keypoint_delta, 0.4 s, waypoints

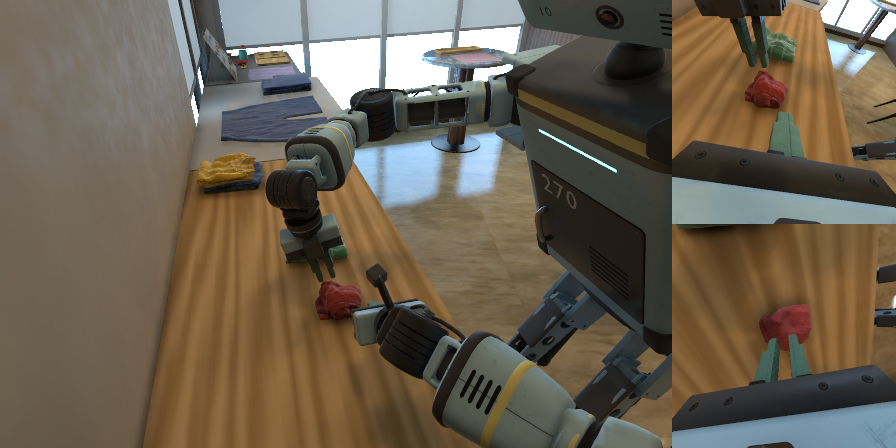R -43 549 658, 24 97 5, 96 -24 15, 15. L 49 536 540, -17 52 83, 98 0 20, 0. Base. Camera 1445, -2 55 84, 100 4 0

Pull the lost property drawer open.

R548469512446498491448514489 L500499501504502499495502497
